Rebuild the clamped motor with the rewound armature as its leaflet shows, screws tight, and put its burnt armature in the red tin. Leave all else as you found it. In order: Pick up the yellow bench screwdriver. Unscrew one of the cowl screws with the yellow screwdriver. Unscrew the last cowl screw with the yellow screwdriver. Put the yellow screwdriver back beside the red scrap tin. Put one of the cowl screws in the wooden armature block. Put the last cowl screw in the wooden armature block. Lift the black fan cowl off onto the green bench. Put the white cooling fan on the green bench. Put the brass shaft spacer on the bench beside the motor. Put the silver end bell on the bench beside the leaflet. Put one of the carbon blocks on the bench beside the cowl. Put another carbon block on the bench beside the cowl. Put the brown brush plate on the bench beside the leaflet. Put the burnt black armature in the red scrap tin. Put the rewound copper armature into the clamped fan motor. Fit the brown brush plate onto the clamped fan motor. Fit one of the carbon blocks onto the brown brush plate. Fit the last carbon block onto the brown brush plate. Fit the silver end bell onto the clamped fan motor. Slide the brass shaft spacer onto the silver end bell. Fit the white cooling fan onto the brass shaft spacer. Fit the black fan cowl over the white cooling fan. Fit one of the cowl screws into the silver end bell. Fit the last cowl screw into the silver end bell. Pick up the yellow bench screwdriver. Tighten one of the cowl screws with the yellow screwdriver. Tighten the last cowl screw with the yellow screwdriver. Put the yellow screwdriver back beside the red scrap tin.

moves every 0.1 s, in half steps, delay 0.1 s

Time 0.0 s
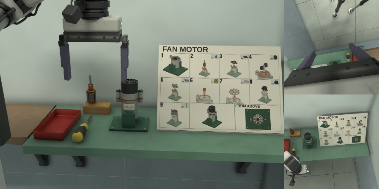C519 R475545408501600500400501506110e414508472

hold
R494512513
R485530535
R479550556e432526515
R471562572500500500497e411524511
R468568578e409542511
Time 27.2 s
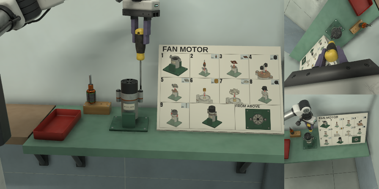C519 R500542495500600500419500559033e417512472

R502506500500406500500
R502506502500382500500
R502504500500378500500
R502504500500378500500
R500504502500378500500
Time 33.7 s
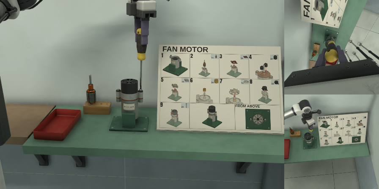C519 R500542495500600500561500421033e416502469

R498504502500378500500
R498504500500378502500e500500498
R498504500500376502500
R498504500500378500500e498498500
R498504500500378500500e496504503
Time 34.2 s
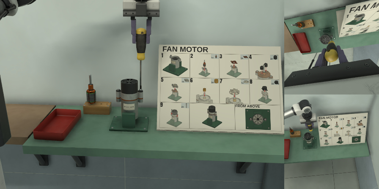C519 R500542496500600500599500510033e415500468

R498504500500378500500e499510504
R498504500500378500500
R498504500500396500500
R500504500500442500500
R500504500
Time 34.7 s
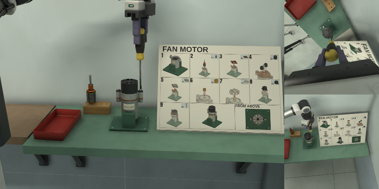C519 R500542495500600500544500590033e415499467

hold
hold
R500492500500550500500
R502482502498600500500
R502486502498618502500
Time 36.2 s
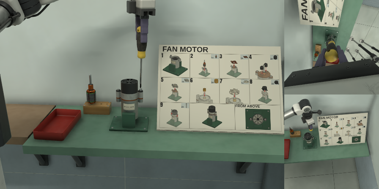C519 R501540495500600500511500401033e417509471

R500500498500622500500
R500500498498622500500
R500500498498620500500e496496499
R498500500500620500500
R498498500500620500500
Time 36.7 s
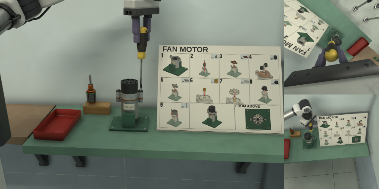C519 R500540495500600501415501447033e417510472

R498500498498620500500
R500500500500620500500e498492498
R498502500500620500500
R498502500500612500500
R498508500500572500500
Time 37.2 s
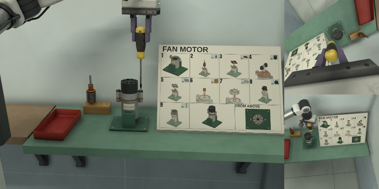C519 R500541495500600500414500551033e417511472

R500510500500518500500
R502508500500456500500
R502506500500408500500
R502504500500384500500
R502504500500380500500
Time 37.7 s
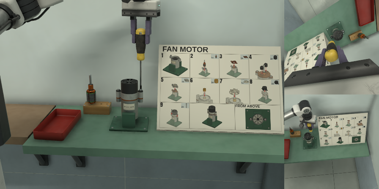C519 R500542495500600500400500509033e416510472

R502504502500380500500
R500504502500380500500
R500504502500380500500
R500504502500380500500
R500504502500380500500
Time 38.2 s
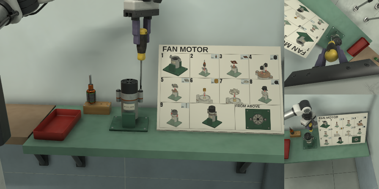C519 R500542495500600500447500415033e416506470

R500504502500380500500
R500504502500380500500
R498504502500380500500
R498504502500380500500
R498504502500380500500
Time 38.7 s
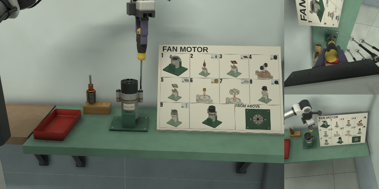C519 R500542495500600500552500414033e416501469

R498504502500380502500e499490494
R498504502500380502500e498508502
R498504500500380500500
R498504500500380500500
R498504500500380500500e498496498
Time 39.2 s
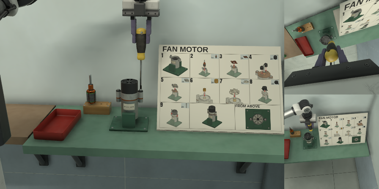C519 R500542496500600500600500507033e415499468

R498504500500380502500e499514506
R498504500500380500500
R498504498500380500500
R498504498500380500500
R500504498500390502500
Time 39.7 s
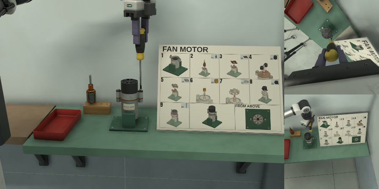C519 R500542495501600500538500593033e414497467

R500504500498430500500
R500504500498474500500
hold
hold
R500488500500524500500
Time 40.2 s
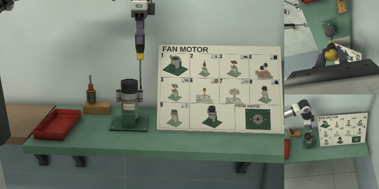C519 R500542495500600500508500600033e415495466

R500472500500550500500
R500468500500578500500
R500472500500600500500
R498476500500610500500
R498474500500612500500
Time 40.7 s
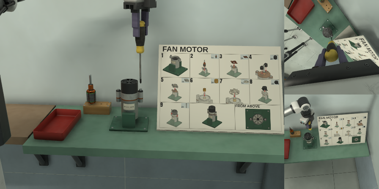C519 R499535495500600500574500568033e416497466

R498474498500614500500
R498476500500614500500
R496476501500612500500
R492476499500612500500
R488480500500614500500
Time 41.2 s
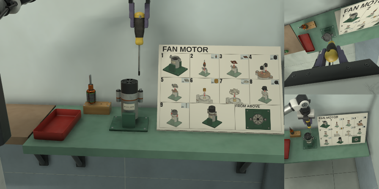C519 R498528495500600500595500470033e417499467

R484486501500614500500
R480492501500612500500
R478496502500612500500
R476498500498612500500
R476500500498612502500
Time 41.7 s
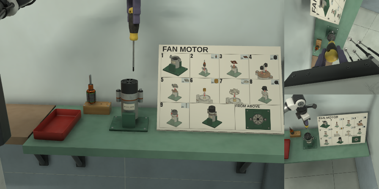C519 R493526495500600500521500402033e413502469

R476502502500612500500
R476500502500614500500
R474500502498614500500e476502502
R476500500498612500500
R476498500500612500500e476500502
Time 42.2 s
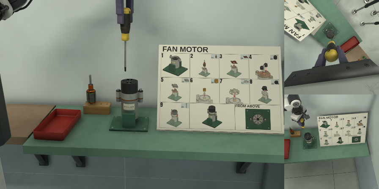C519 R486526496500600500426500433033e407504471

R476500502500612500500e473494498
R480506501500614500500e478502502
R482512499498614500500e478502500
R488520500498612500500e484506503
R494520501500610500500e491516506
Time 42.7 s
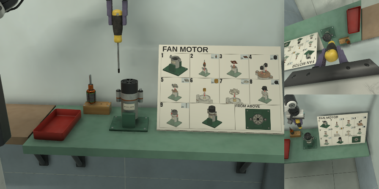C519 R481529496500600500405501531033e401505471

R498520500500600500500
R500518500500584500500
R500510500500550500500
R500504498500518500500
hold
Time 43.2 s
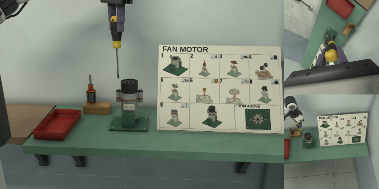C519 R481533496500600500440500580033e400509473

hold
R500500500500500500500
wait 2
R500526502e489494498
R501552504e482500499
R499552504e482510503
R500538502500492500500
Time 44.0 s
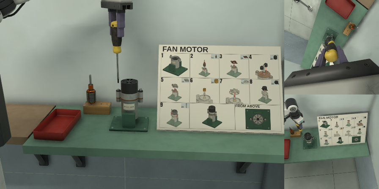C519 R481540497500600500440500580033e398510473

R500520500500452500500
R500508500502410500500
R500508500500388500500
R500508502500382500500
R502506502500382500500
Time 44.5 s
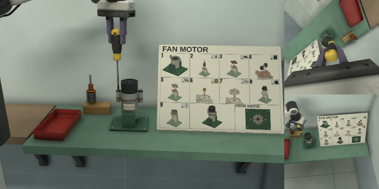C519 R481543497501600500404501526033e396506472

R502506502500382502500e501490496
R500506502500384502500
R500506502500384500500
R500506502500382500500
R500506502500382500500
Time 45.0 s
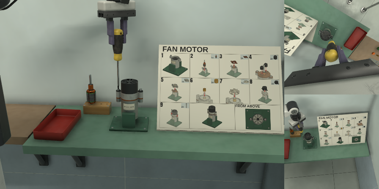C519 R481543497501600500432500427033e396501470

R500506502500382502500e501490496
R500506502500384502500e503510504
R498506502500384500500
R498506502500382500500e499508504
R500506502500382502500
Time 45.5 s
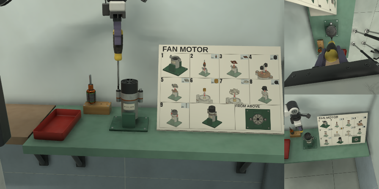C519 R481543497501600500532500405033e396501469

R500506502500384502500e502498500
R498506500500384500500e498506502
R498506500500382500500
R498506502500382502500e500506502
R500506500500382502500
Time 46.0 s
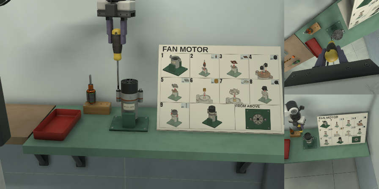C519 R481543497501600500597499474033e396500469

R498506500500384502500e500500500
R498506500500384500500e496506503
R498506500500382500500
R500506500500390502500e503506504
R500506500500430502500
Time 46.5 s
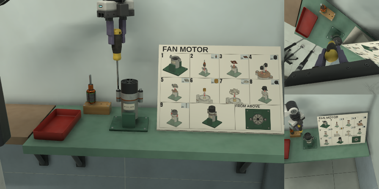C519 R481542497501600500560499580033e396500469

hold
hold
hold
R500494502500550500500
R500484502500600500500
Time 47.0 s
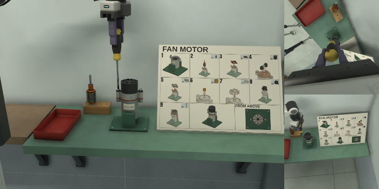C519 R481542497500600500546500589033e396501470

R500484502500618500500
R502494500500620500500
R502502500500622500500e508532513
R502506500500620502500
R502504500500620500500
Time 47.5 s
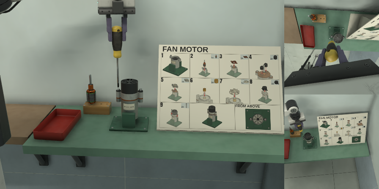C519 R481541497500600500600500498033e398508472

R502500500500620500500e503506504
R500500500500620500500e500496500
R500498500500620500500
R500500500498620500500e500504500
R500500500498620500500e500494498
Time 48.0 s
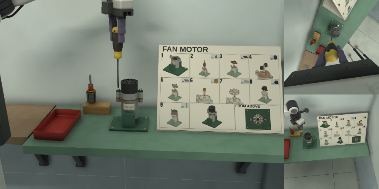C519 R481541497500600500542500409033e398510473

R502498498500620500500
R500500498500620500500e500506502
R500502498498622500500e500496498
R500500500498622500500
R500498498500620500500
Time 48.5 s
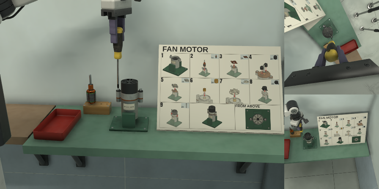C519 R481541497500600500436500423033e398509473

R500500498500620500500e498496498
R500500500500620500500
R498498500500620500500e498502500
R498502500498620500500e498496498
R498504500498612500500
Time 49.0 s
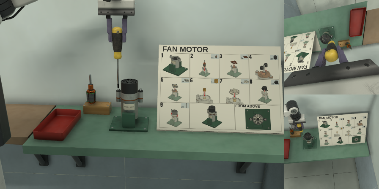C519 R481541497500600500403500523033e398510473

R500508500500572500500e496504501
R500512500500518500500
R500506500500454500500
R500504500500406500500
R500504502500382500500
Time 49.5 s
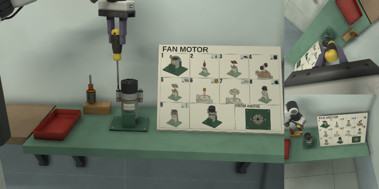C519 R481542497500600500409500541033e397508473

R500504502500378500500
R500504502500378500500e499486494
R500504502500376502500
R500504502500376502500
R500504502500378502500
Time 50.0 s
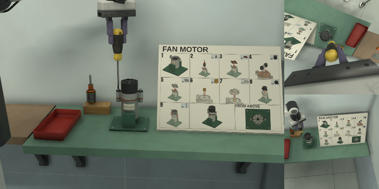C519 R481542497500600500423500436033e397503470

R500504502502378502500
R500504502502376502500e498496498
R498504502500376500500
R498504502500378500500e498502500
R498504500500378502500e500504502
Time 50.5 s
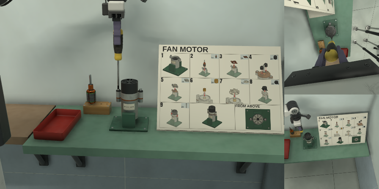C519 R481542497500600500525499403033e396500469

R500504500500378502500e500500500
R500504500500378502500e502502502
R498504500500378502500
R498504500500378502500e500504502
R498504500500378502500
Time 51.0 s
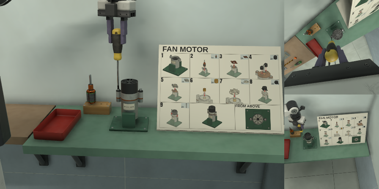C519 R481542497500600500598500480033e396500469

R498504500500380502500e500498498
R498504500500380502500e498506502
R500504500500378502500e501508504
R500504500500386502500
R500504500500428502500
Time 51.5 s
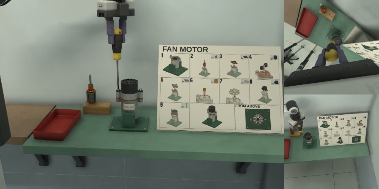C519 R481542497500600500561500580033e396500469

hold
hold
R498504500500500500500
hold
hold
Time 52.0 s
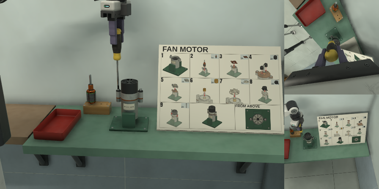C519 R481542497501600500542500591033e396499468

R500492502500550502500
R500484502500600502500
R500486502500620500500
R502494500500620500500
R502502500500620500500
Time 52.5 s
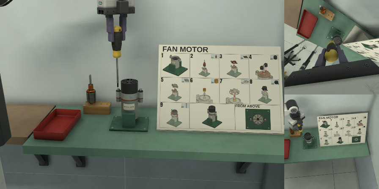C519 R481540497500600500591500542033e397503470

R502506500500620500500
R500504500498620500500
R502500500498620500500e508530511
R502500500500622500500
R502500500500622498500e498500500
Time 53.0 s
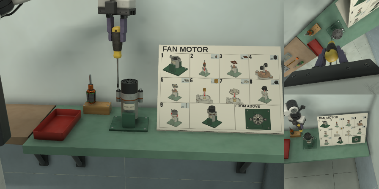C519 R481541497500600500578500437033e398510473

R500500498498620500500
R500498498500620500500
R502502500500620500500e500496498
R500500500498620500500
R500498498498620500500
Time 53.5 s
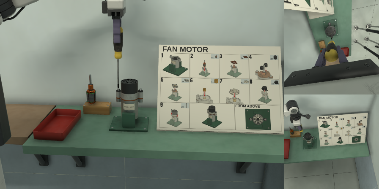C519 R481541497500600500477500403033e398509473

R500500498500622498500e496496499
R500500498500622500500
R498498498500620500500
R500500500498620500500e498496498
R500500500500620500500e497488496
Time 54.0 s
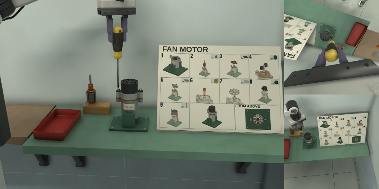C519 R481541497500600500405500468033e398511473

R498500500500620500500
R498506500500612500500e498508502
R500510500500570500500e493494497
R500510498500518500500e493486495
R500506500500454500500e495482493
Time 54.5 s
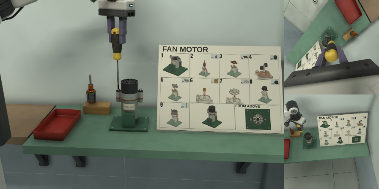C519 R481542497500600500421500561033e397509473

R500506502500406500500
R500504502500384500500
R500504502500378500500e497490496
R500504502500376502500
R500504502500378502500
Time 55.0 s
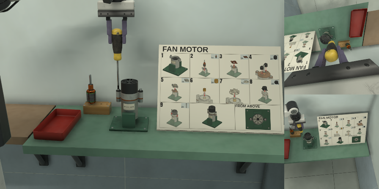C519 R481542497500600500403500476033e397504471

R500504502500378502500
R500504502500376500500
R500504502500376502500e500496498
R500504502500378502500
R500504502500380502500e500506502
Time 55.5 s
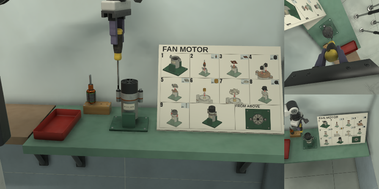C519 R481542497500600500480500402033e397500469

R498504500502378502500
R498504500502378502500e498506502
R498504500500378500500e498506502
R498504502500380500500e500504502
R498504502500380502500e500504502
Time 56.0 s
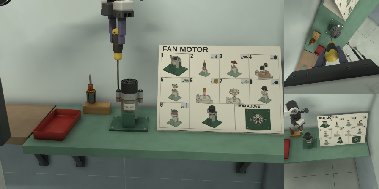C519 R481542497500600500580500440033e396501469

R500504500500378502500
R498504500500378502500e499492496
R498504500500380502500e499510504
R498504500500380502500
R500504500500378502500e500504502
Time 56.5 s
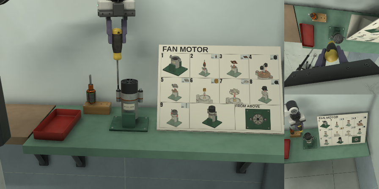C519 R481542497500600500589500546033e396500469

R500504500500386502500e498508502
R500504500500430502500
R498504500500474500500
hold
hold
